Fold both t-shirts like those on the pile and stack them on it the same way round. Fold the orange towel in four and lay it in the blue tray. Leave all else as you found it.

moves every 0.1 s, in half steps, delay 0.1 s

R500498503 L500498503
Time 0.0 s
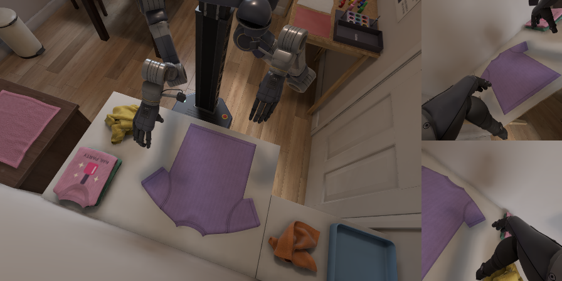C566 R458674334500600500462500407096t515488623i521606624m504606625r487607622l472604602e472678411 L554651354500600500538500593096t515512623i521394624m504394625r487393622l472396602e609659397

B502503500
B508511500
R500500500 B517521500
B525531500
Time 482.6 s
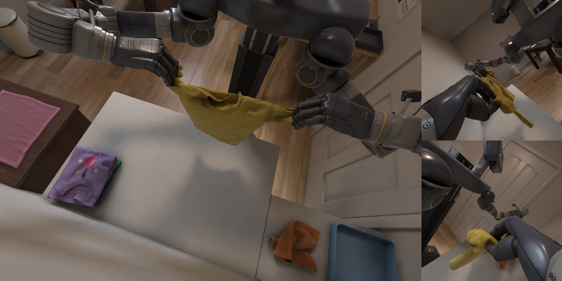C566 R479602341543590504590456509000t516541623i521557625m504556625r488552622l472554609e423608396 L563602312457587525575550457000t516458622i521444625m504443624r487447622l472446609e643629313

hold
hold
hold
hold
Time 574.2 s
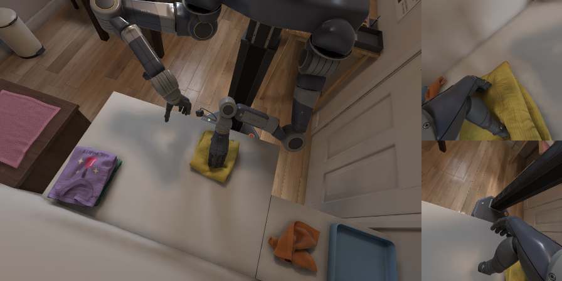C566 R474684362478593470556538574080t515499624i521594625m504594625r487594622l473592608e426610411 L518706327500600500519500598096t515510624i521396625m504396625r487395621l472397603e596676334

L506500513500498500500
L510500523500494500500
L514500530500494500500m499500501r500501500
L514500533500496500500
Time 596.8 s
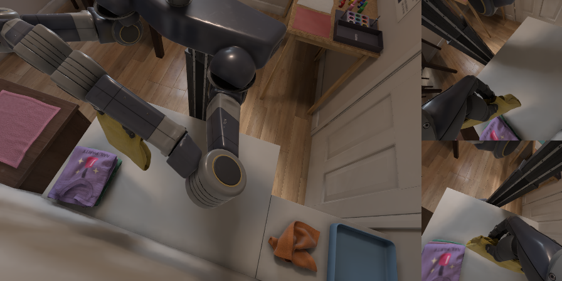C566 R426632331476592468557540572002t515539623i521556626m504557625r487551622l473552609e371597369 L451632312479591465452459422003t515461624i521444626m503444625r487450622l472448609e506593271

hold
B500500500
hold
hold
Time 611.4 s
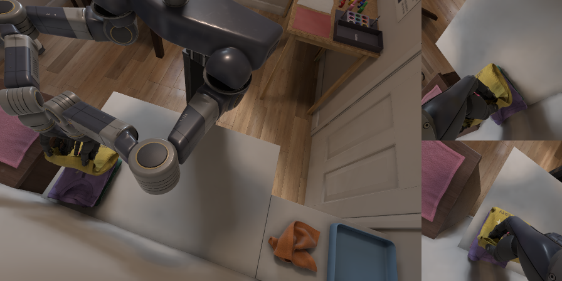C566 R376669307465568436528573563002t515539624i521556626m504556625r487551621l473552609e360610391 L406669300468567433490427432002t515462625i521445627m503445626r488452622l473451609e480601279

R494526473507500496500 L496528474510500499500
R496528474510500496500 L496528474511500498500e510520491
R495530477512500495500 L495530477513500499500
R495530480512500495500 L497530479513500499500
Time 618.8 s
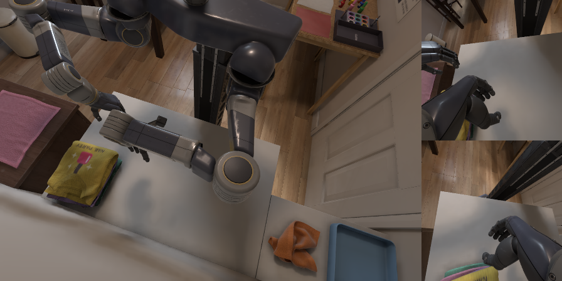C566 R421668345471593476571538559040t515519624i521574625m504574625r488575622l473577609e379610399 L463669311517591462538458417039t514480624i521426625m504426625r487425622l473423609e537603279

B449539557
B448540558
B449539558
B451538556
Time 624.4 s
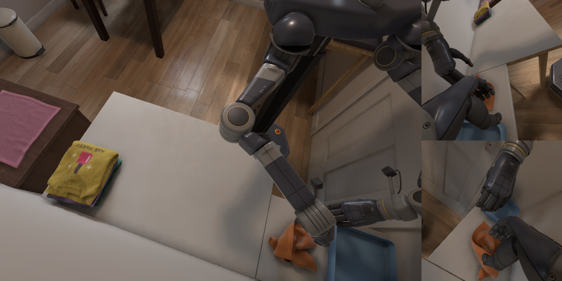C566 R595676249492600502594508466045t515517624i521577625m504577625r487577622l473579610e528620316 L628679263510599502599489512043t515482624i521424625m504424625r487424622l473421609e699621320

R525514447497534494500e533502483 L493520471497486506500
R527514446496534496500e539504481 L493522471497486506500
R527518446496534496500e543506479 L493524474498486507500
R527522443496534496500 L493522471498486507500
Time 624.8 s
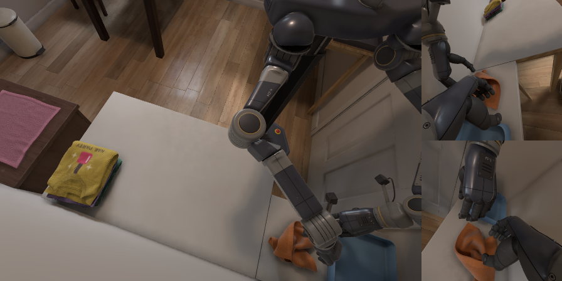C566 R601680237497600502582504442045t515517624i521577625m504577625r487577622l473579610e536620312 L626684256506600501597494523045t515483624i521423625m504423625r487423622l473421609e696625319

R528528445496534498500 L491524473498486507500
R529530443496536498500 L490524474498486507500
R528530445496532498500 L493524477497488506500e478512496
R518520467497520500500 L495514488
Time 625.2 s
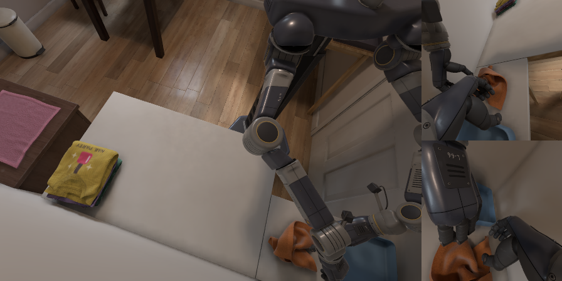C566 R607686224499600501564501423045t515517624i521577625m504577625r487577622l473579610e550623307 L624689250501600501594499533045t515483624i521423625m504423625r487423622l473421609e692629319

L500502497499498501500
hold
R498496504
hold
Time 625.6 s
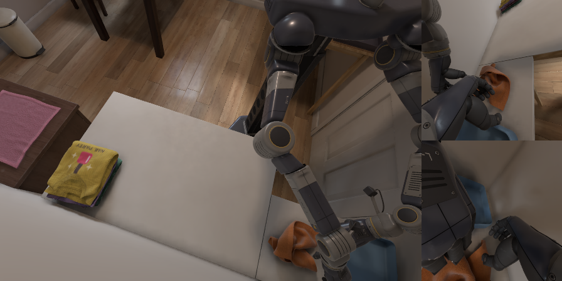C566 R608688221499600500559500419045t515517624i521577625m504577625r487577622l473579610e552623307 L623690248500600500594500535045t515483624i521423625m504423625r487423622l473421609e691629319

hold
R503498503 L500498503
Re504506499 L500496503e496506498
R501496504e501510499 Le497510497
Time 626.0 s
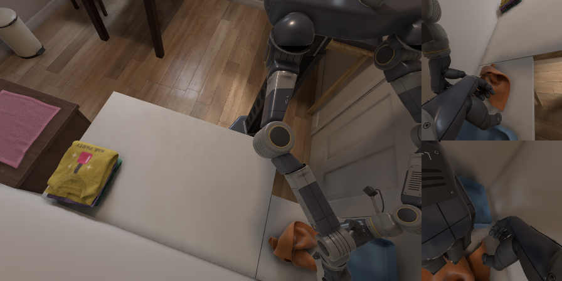C566 R609688221499600500559500419045t515517624i521577625m504577625r487577622l473579609e552624307 L623690248500600500594500535045t515483624i521423625m504423625r487423622l473421609e691629319

Re499514499 Le500514497
Re500516497 Le500516497
Re501518499 Le500518497
Re501520499 Le500518497
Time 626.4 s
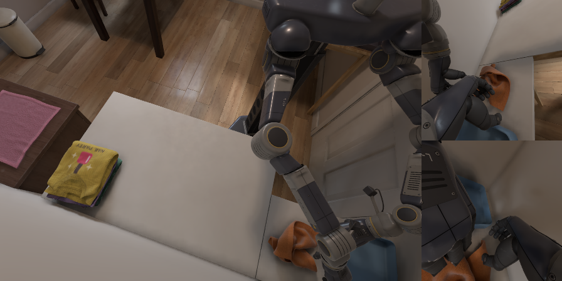C566 R609688221499600500559500420045t515517624i521577625m504577625r487577622l473579610e551627307 L623690248500600500594500535045t515483624i521423625m504423625r487423622l473421609e692632318

Re501522499 Le499520496
Re501522499 Le497522497
Re503518497 L500498503e496518496
R500498503 Le496518498
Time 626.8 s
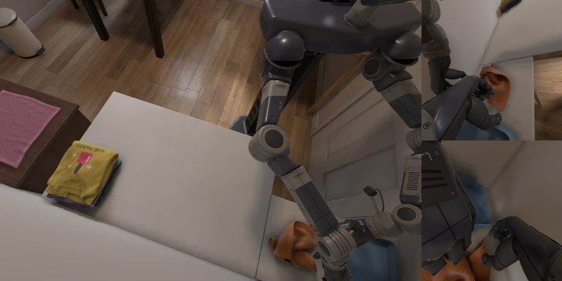C566 R608688221499600500559500419045t515517624i521577625m504577625r487577622l473579610e550630307 L623690248500600500594500535045t515483624i521423625m504423625r487423622l473421609e693636318

Re504516499 Le496516498
L500500503
Re506512497 Le496506498
hold
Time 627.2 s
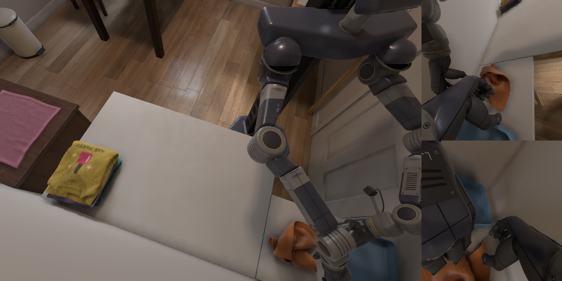C566 R608688221499600500559500419045t515517624i521577625m504577625r487577622l473579609e550632307 L623690248500600500594500535045t515483624i521423625m504423625r487423622l473421609e693638318

hold
hold
hold
R500504503 L499500501
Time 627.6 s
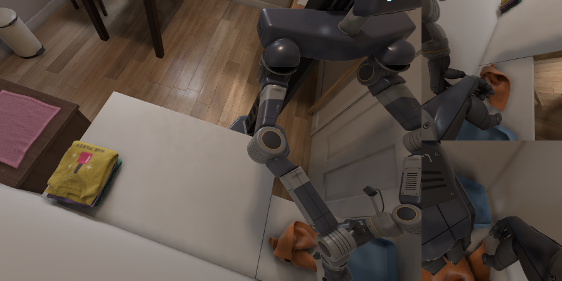C566 R608688221499600500559500419045t515517624i521577625m504577625r487577622l473579610e550633307 L623690248500600500594500535045t515483624i521423625m504423625r487423622l473421609e694638318

R499516496500498500500 L489510494
R498530489 L477520486
R496538487499496499500 L474528483
R498540489499496499500 L475532485
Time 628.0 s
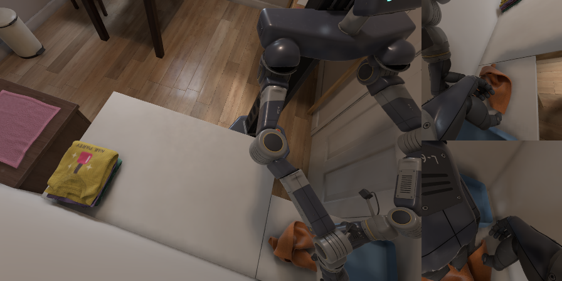C566 R608693218500600500561500421045t515517624i521577625m504577625r487577622l473579609e553637306 L619694245500600500594500535045t515483624i521423625m504423625r487423622l473421609e687640316

R499540493 L481534488
R500538497500498500500 L488536492499500499500
R501538501 L494540497
R501538501 L496540498
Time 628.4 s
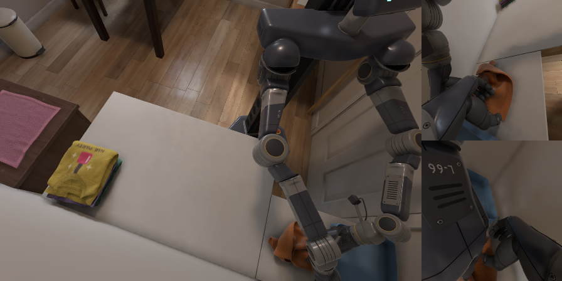C566 R608702217500600500562500422045t515517624i521577625m504577625r487577622l473579610e557643306 L616703243500600500594500535045t515483624i521423625m504423625r487423622l473421609e680645316

R501530504 L499530501
R501518504 L500516503
R500508503 L503506503
Rt500499501
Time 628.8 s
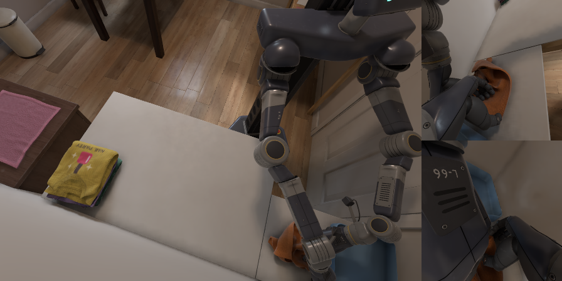C566 R608707217500600500562500422045t515517624i521577625m504577625r487577622l473579610e559645306 L616707242500600499594500535045t515483624i521423625m504423625r487423622l473421609e678647316

Li499499500
Lr501499500
Rt500501500i500499500r500497500l500497500 L503504503r501502500l500502500
Rt500505500i500497500m500498500r500494500l500494500 Lt501494500i500502500m500501500r500506500l500505500
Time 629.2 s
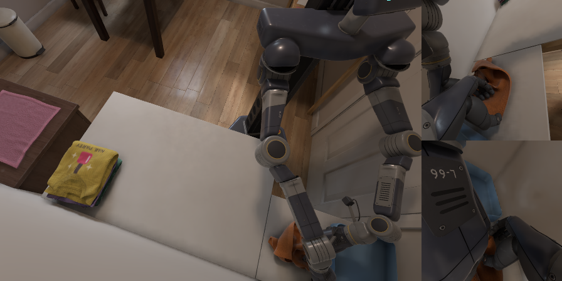C566 R608706216500600500562500422045t515517625i521577625m504577625r487577622l473578609e560645306 L616707242500600499594500535045t515483624i521423625m504423625r488423622l473421609e678647316

Rt501510498i500495499m500497499 Lt501489499i500505500m500502500l500505500
Rt501512498i500494499m500496499 Lt501486498i500507500m500504500
Rt501512498i500495499m500497499r500498500l500498500 Lt501488497i500507499m500505499r500503500l500503500
Ri500496500m500497500r500498500l500498500 L506504503t500494499i500506499m500504500r500504500l500504500
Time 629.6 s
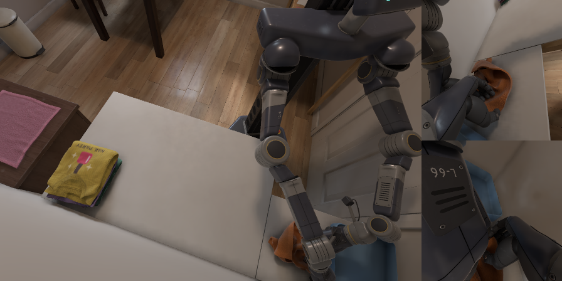C566 R608707217500600500562500422031t516526623i521570624m504573624r487571621l473573609e559645306 L615707242500600499594501535027t516470622i521429625m504427625r487428622l473426609e678647316

Rt500508499i500496500m500497500r500497500l500497500 Lt500499500m500503500r500505500l500505500
R503502503m500497500r500497500l500497500 Lt499502501i500501500
Rt500506499i500496499m500496500r500496500l500496500 L506502503t500501500i500502500m500502500r500503500l500503500
Lt500499500m500502500
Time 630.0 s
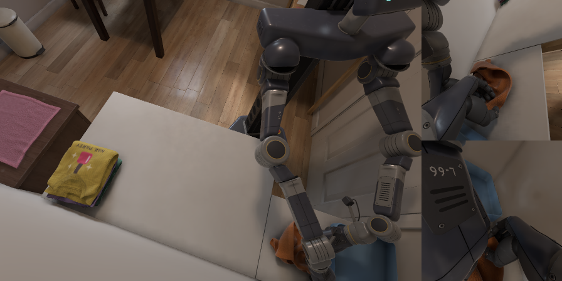C566 R608707216500600500562500422020t515532622i521566624m504570624r488567621l473569610e559645306 L616707243500600499594501535023t516469622i521432624m504430624r487433622l473431609e679647316

R501502501t500501500i500499500r500497500l500497500 Lt500499500r500502500
Rt500501500i500499500m500498500l500497500 Lt500498500i500502500m500502500r500502500l500501500
Rr500498500 L506502503t500494499i500504500m500503500l500501500
Rt500503500i500498500m500498500 Lt500494499i500504500r500502500l500502500
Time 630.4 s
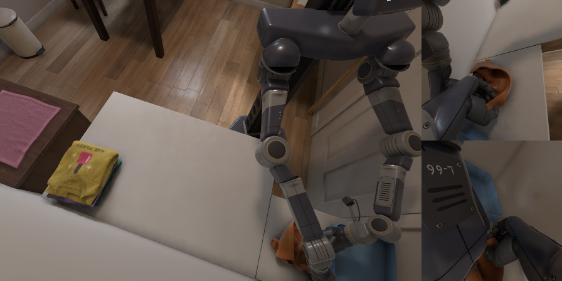C566 R608707216500600500562500422017t515533622i521564624m504567625r488564621l473565610e560645306 L616707243500600499594500535017t516466622i521435624m504433624r487435622l473433609e679647316

Rt501506499i500497500m500498500 Lt500494499i500505499m500503500r500502500l500502500
R503502503t501507499i500496500m500497500r500499500l500499500 L504502504t500495499i500504499m500503500r500503500l500503500
Rt501507498i500496499r500498500l500498500 Lt500496499i500504499m500503500r500503500l500503500
Ri500496499m500497499r500497500l500497500 L506502503t500497499m500503500r500503500
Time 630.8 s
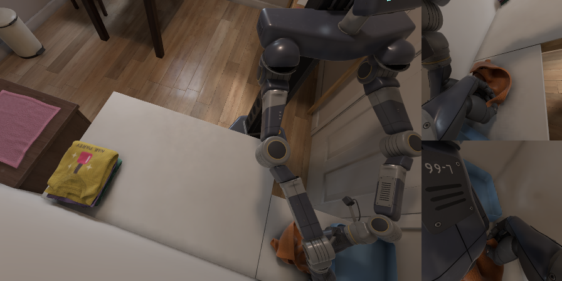C566 R608707216500600500562500422009t516538622i521560624m504564625r488562621l473564610e560646306 L616707243500600500594500535007t516460621i521439624m504436624r487438622l473436609e679647316

Rt500504499r500497500 Ll500502500
Rm500498500 L504502504t500497499i500503500r500502500
Rt500504499i500498500m500498500l500499500 L504502504m500501500
R501500501 Lt500496499i500503500m500502500l500501500
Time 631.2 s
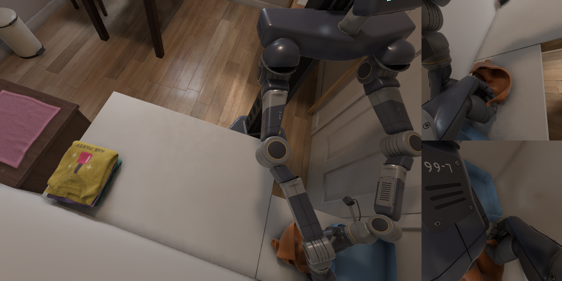C566 R608707216500600500562500422007t516539621i521559624m504563624r488560621l473562610e560646306 L616707243500600499594500535006t516460621i521440624m504438624r487440622l473438609e680647316

Rt500505499i500497500m500498500r500499500l500499500 Li500504499r500501500l500502500
Rm500497499l500499500 L504502504t500495499r500502500
Rt500506499i500497499r500498500l500498500 Lm500502500
Ri499496499m500497499 L506502503i500504499l500501500
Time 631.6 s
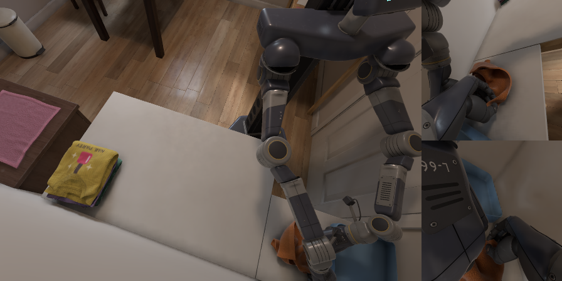C566 R609707216500600500562500422006t516539622i521558624m504562624r488558621l473560610e561646306 L617707243500600499594500535004t516459622i521440624m504439624r487442622l473440609e680647316

Rt501506498 Lt500495499i500505499r500502500
Rt501506498m501496499r500499500l500499500 Lm501502500l500501500
Rt501507498r500499500 Lt500494498m501503499l500501500
Li500506498m500503499r500502500l500502500
Ri500495499r500499500l500499500
Lt500493498
Rm500496499r500499500
R500502503t501508497i500495498l500499500
Rr500499500 Lm500503499
Rm500496499 Li499507498
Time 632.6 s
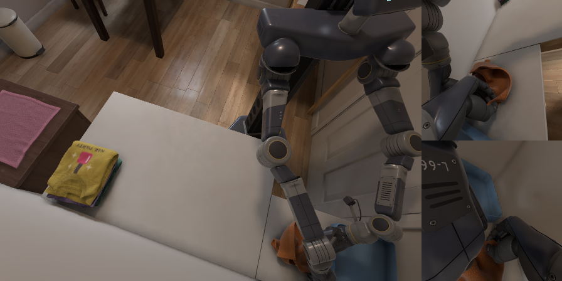C566 R609707216500600500562500422005t516539622i521558625m504561625r488555621l473557609e561646306 L617707243500600500594500535003t516459622i521440625m504440624r487444622l473443609e680647316

R498490504501500501500 L503490506500500500500
R498468507503500503500e503474497 L501468510500500503500r500501500e518482499
R495448510504500504500 L499448514498498507500i500507498l500501500
R491440511 L496440520497498508500
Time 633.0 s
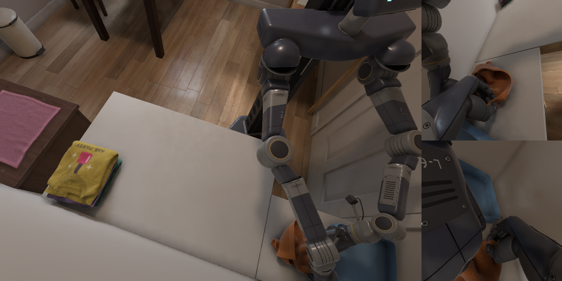C566 R608701216498600502562503422004t516539622i521557624m504560625r488555621l473557609e560641305 L617701244497600499594503535003t516459622i520440625m504441624r487445622l473443609e685644316

R487442512504498502500 L496442525497498508500
R481446512 L495446527498498507500t500492497
R477448513501498501500 L494448529498498507500
R477450513501496501500 L491450532497498508500e535476509
